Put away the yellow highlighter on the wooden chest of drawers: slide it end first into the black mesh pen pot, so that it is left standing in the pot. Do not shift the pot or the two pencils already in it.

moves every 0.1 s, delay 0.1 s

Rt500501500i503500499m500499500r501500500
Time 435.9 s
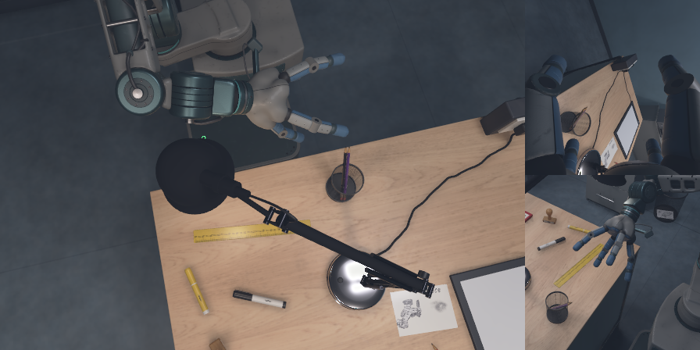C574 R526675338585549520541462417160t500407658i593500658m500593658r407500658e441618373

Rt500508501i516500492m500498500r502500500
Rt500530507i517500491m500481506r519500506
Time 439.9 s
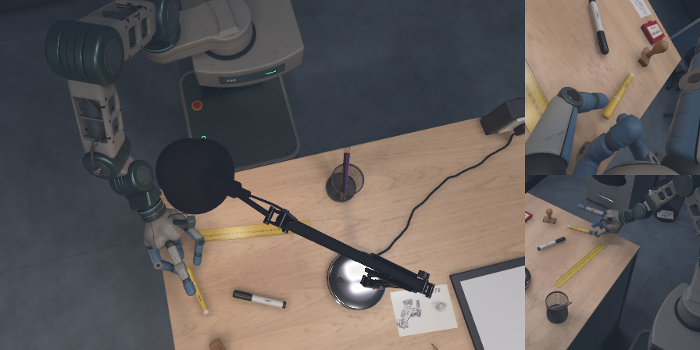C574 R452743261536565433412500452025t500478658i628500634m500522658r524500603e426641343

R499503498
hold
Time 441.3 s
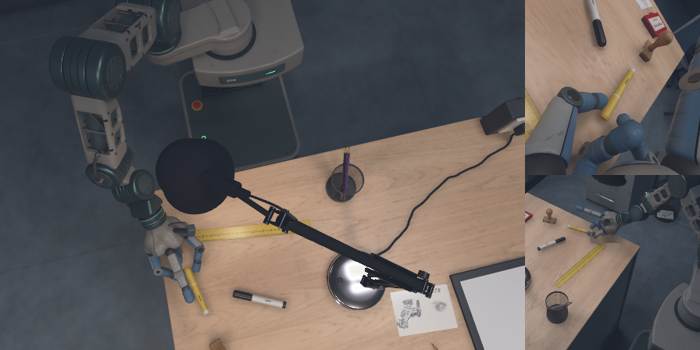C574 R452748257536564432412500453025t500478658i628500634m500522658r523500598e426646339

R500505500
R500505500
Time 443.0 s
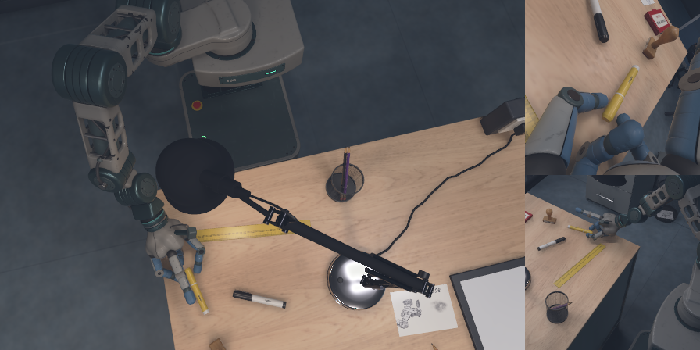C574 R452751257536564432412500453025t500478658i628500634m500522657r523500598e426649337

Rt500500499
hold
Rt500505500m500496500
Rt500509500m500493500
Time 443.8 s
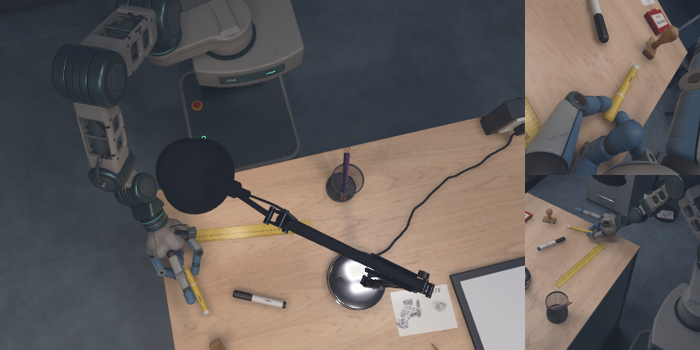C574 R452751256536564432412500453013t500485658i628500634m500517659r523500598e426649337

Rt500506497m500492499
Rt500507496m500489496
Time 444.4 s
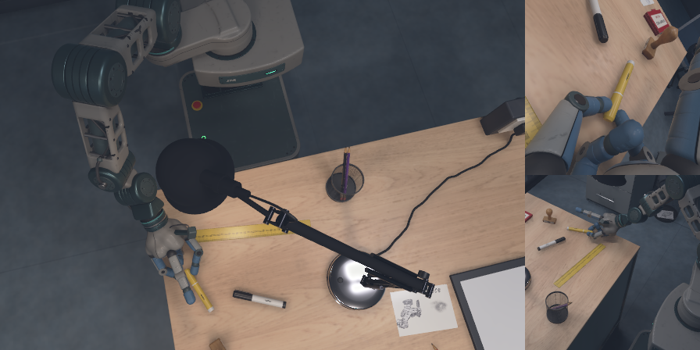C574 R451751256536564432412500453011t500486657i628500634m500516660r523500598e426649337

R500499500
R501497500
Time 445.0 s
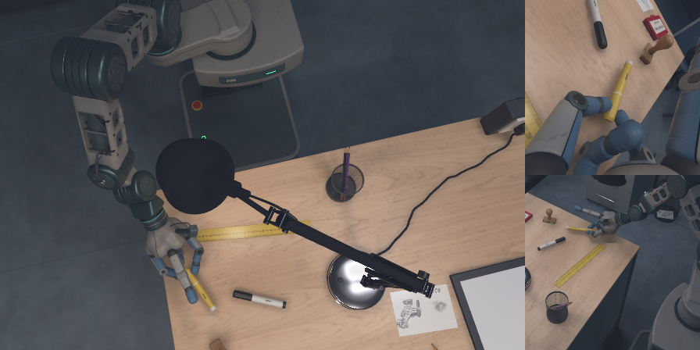C574 R453746257536565433413497450011t500486657i628500634m500516660r523500598e427646338

R529473510496485516500
R537473513494482520500
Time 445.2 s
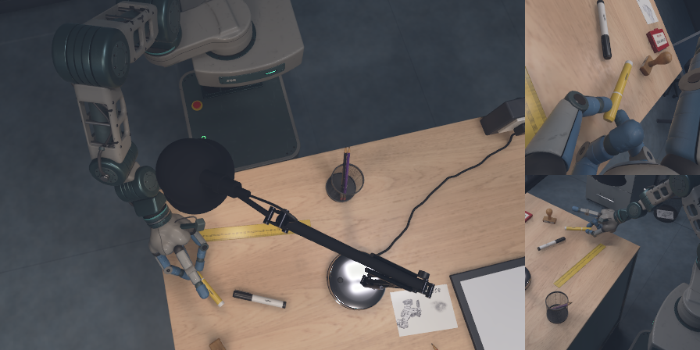C574 R458740259536567435419488443011t500486657i628500634m500516660r523500598e429641341

R541474516494481522500
R542477518494481522500
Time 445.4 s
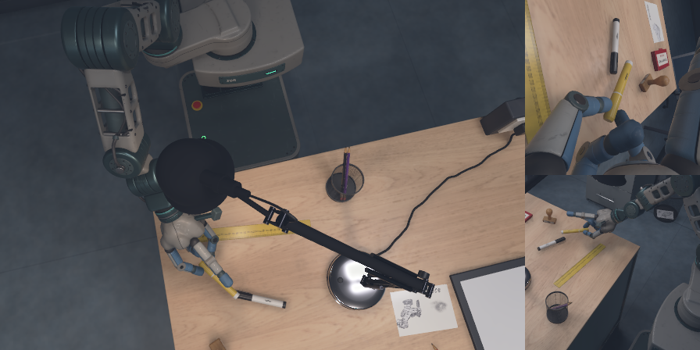C574 R466735262535569436431473433011t500486657i628500634m500516660r523500598e435635345

R543479519493481522500
R543479520493482523500
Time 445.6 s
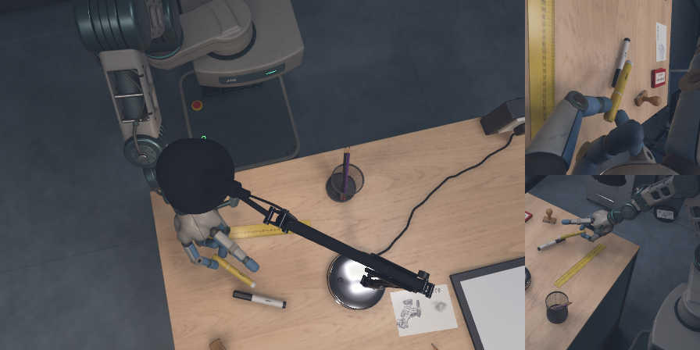C574 R475730266532571438446460426011t500486657i628500634m500516660r523500598e442629350

R543479520493483523500
R544480521494483523500
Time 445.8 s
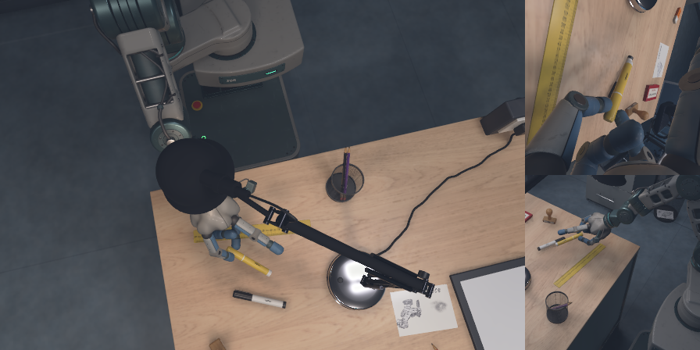C574 R484725271529573438464448423011t500486657i628500634m500516660r523500598e448625355

R544480522494483524500e524489521
R544480523494484524500e522492518
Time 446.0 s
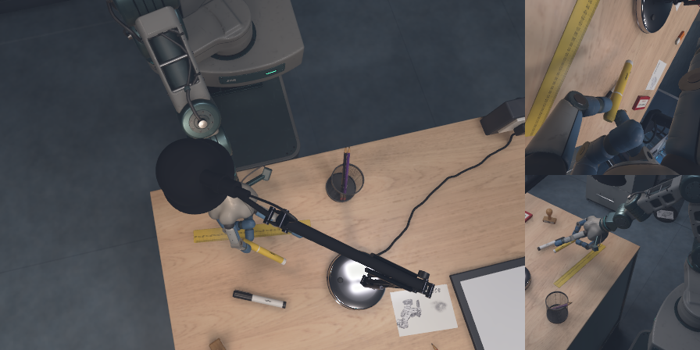C574 R493721275524574438484440422011t500486657i628500634m500516660r523500598e453622360

R544480524495484524500e522496515
R544480523496484524500e523496509
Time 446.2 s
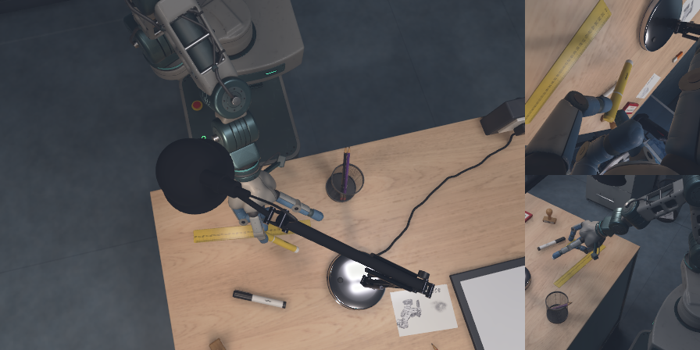C574 R502717280519575437505435424011t500486657i628500634m500516660r523500598e458620364

R544479524497484524500
R544480524497484524500
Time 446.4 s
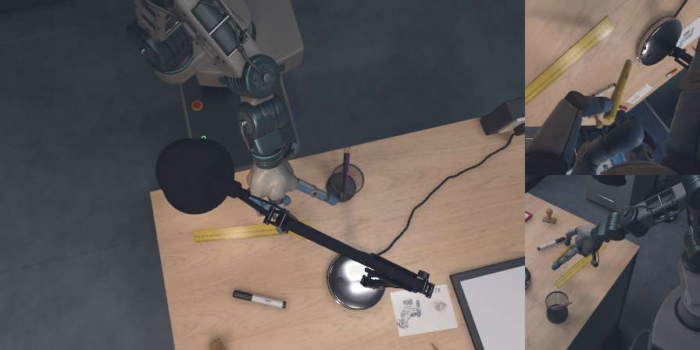C574 R513711287512576437530436429011t500486657i628500634m500516661r523500598e465618367

R543480525498483524500
R542480525499483524500
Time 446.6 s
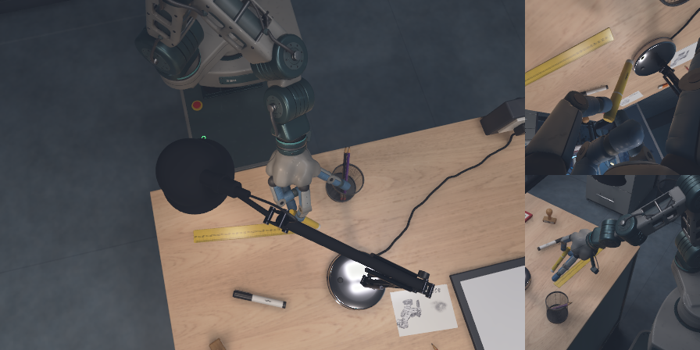C574 R519708291508577436545440434011t500486657i628500634m500516661r523500598e467618367

R542481524499482524500
R541482524500481524500
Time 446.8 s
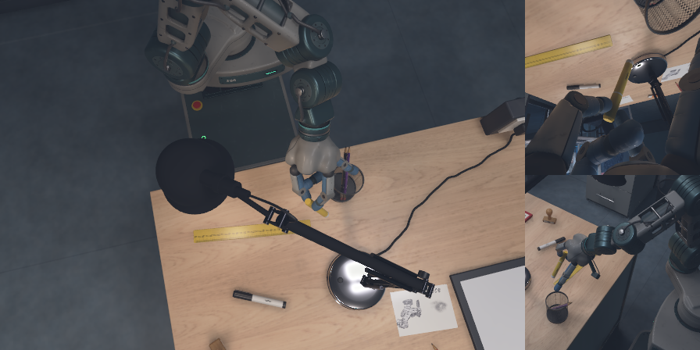C574 R528704296503577436563449441011t500486657i628500634m500516661r523500598e473618367

R539483524501480523500
R538485524501479522500
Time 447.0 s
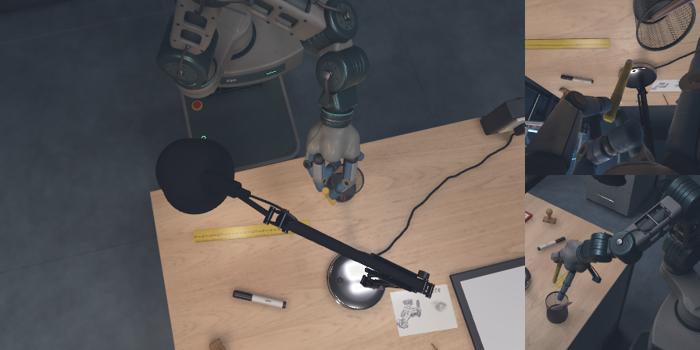C574 R536700301499577437579461452011t500486657i628500634m500516661r523500598e480619367

R536487522501478521500
R534490521501477520500
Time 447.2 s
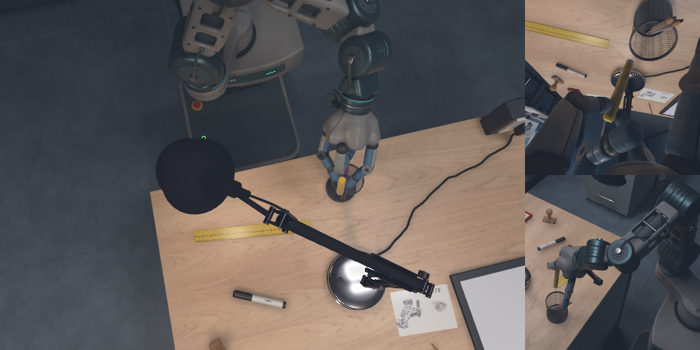C574 R544697307497578437590475465011t500486657i628500634m500516661r523500598e487619367

R528495517501479517500
R523499513500483513500
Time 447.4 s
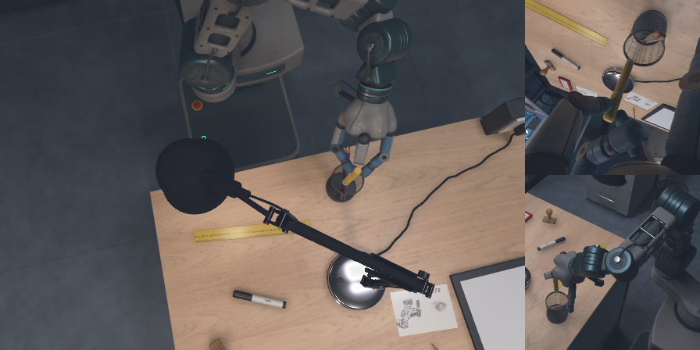C574 R551695311497578437598489481011t500486657i628500634m500516661r523500598e493619368

R516502509500489508500
R511503506500494504500
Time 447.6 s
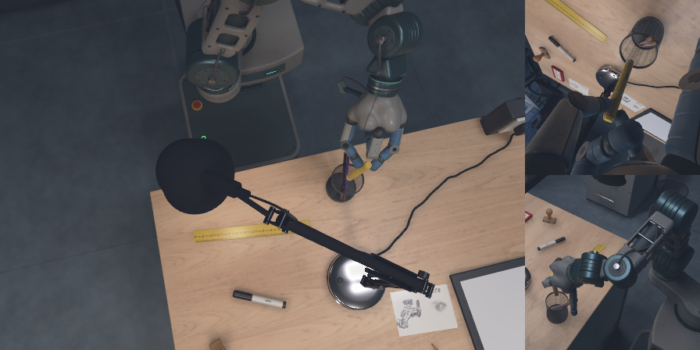C574 R555695313497578437600497493011t500486657i628500634m500516661r523500598e498620369

R506502503500497502500
hold
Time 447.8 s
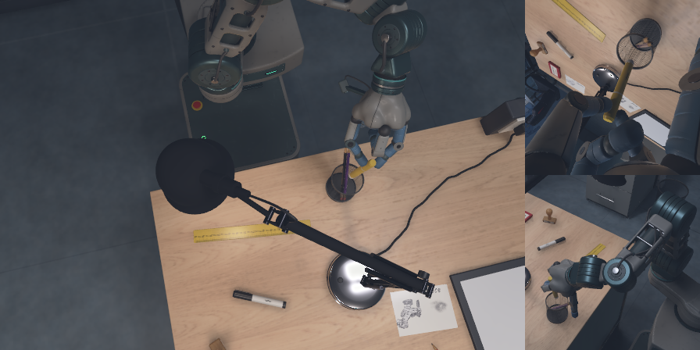C574 R557696315497578437600500496011t500486657i628500634m500516661r523500598e500620369

hold
hold
R499502500499500494500
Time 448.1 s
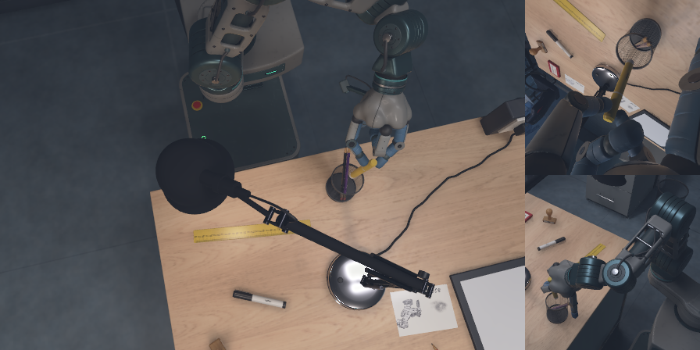C574 R557696315497578437600500496011t500486657i628500634m500516661r523500598e500620369

R498506500497500488500
R496510500497500488500
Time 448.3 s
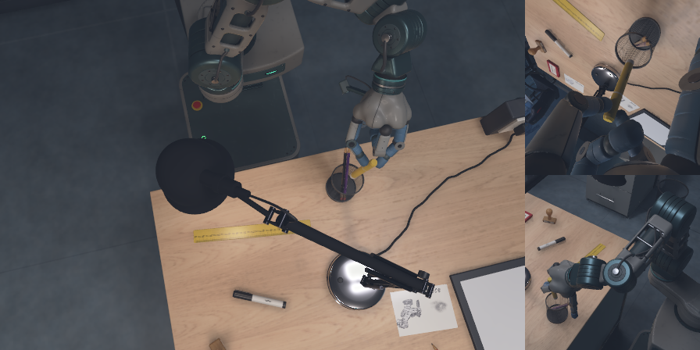C574 R558696315500577437600497497011t500486657i628500634m500516661r523500598e499620370

R498514500498500491500
R500517500
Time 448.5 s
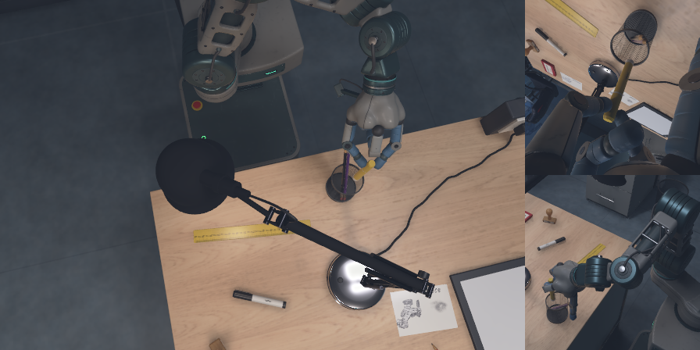C574 R557698314507575435599488496011t500486657i628500634m500516661r523500598e495620370

R499520500500500498500
R500523501
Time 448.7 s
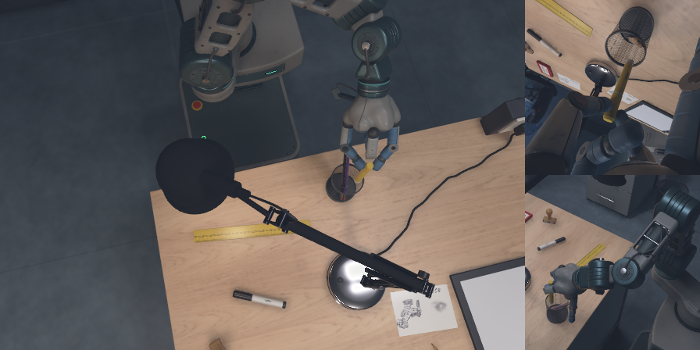C574 R557702314510574434599484496011t500486657i628500634m500516661r523500598e494620370

R500525500
R499526500
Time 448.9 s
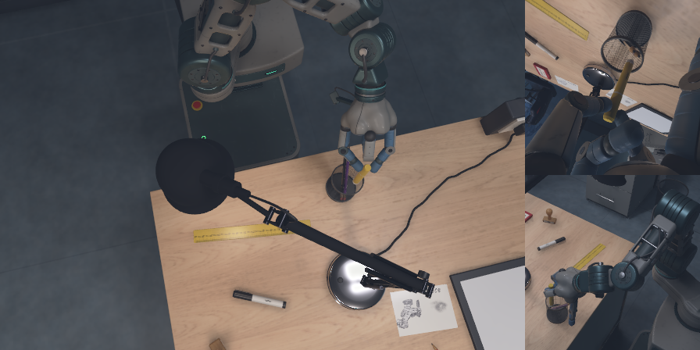C574 R557706315510574434599483496011t500486657i628500634m500516661r523500598e496621370

R499527500e510511501
R500525500
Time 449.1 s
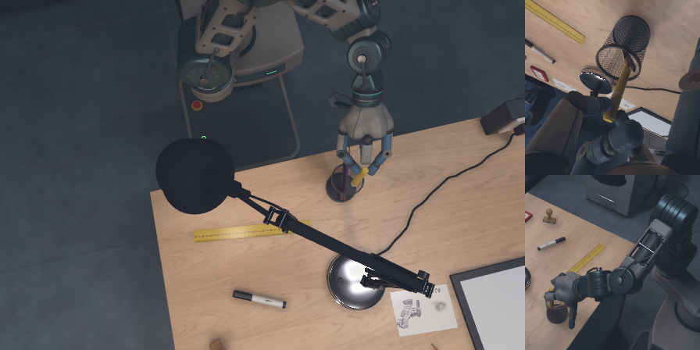C574 R557712314510574434599483496011t500486657i628500634m500516661r523500598e498622370

R500522500
R501518501
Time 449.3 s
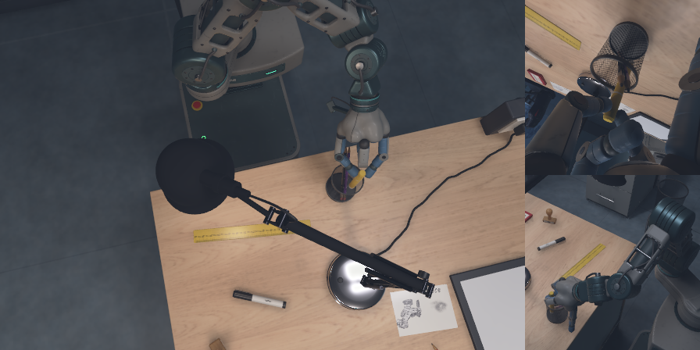C574 R557718314510574434599483496011t500486657i628500634m500516661r523500598e501625370

R500515501
R500510501
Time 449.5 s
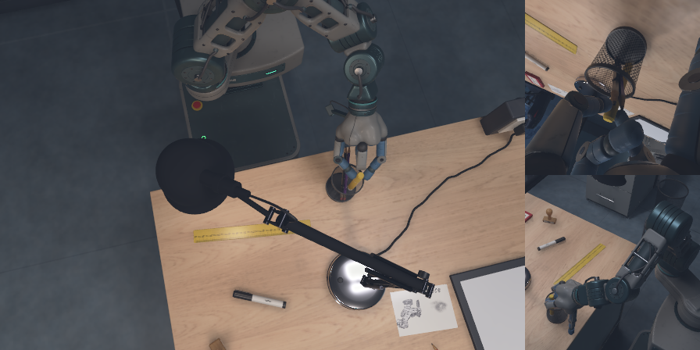C574 R557722314510574434599483496011t500486657i628500634m500516661r523500598e503627370

R500507500
hold
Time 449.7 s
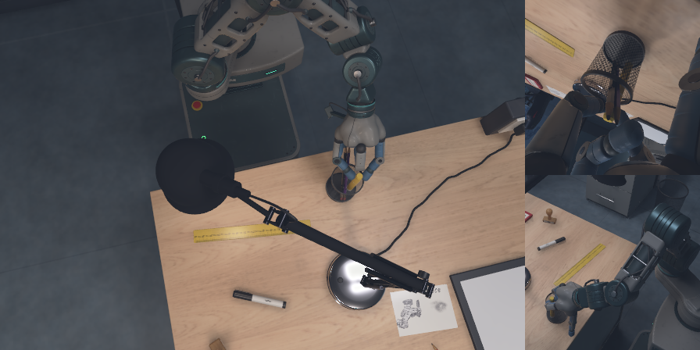C574 R557724315510574434599483496011t500486657i628500634m500516661r523500598e504627370

hold
hold
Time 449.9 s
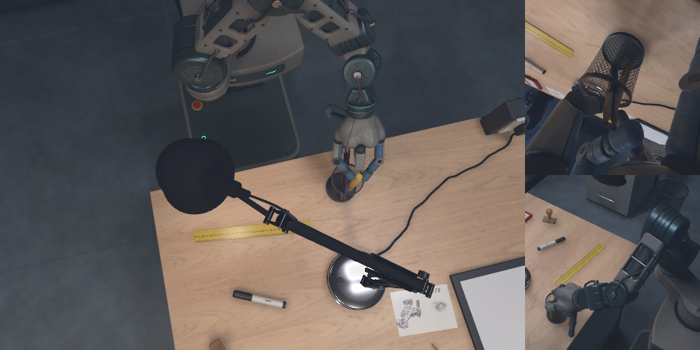C574 R557725315510574434599483496011t500486657i628500634m500516661r523500598e505628370

Rt500487499m500507500
Rt500490498
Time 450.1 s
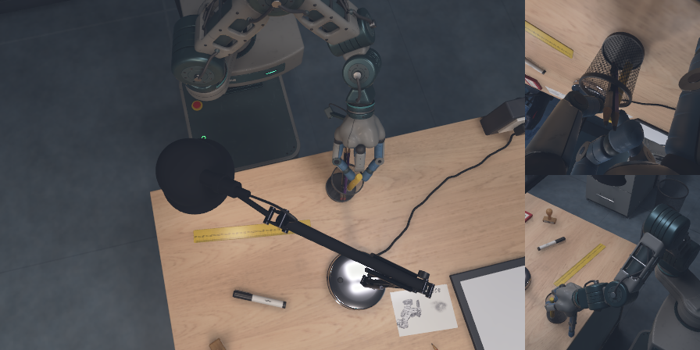C574 R557725315510575434599483496013t500484656i628500634m500516660r523500598e505628370

Rt500490497
Rt500495500m500507499
